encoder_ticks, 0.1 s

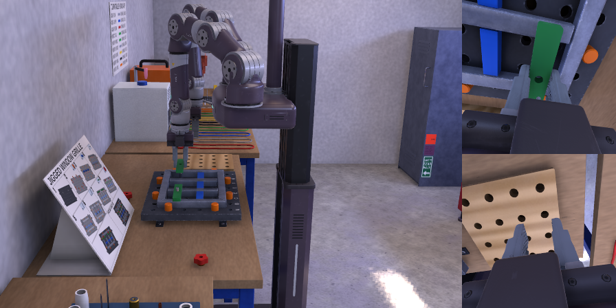R joints 53 44 25 117 0 -7 -54, 224 -411 127, 0 0 -100, 0 -100 0, 35. L joints -50 58 11 113 17 -2 124, 270 -60 101, 1 0 -100, 100 1 1, 26. Torso joints 884. Base. Camera 161 1751 692, -4 -96 -29, -100 4 2
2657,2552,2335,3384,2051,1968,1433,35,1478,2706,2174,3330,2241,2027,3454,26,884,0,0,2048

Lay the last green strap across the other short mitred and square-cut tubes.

2657,2552,2335,3384,2052,1967,1433,35,1479,2702,2198,3310,2224,2026,3470,0,884,0,0,2048
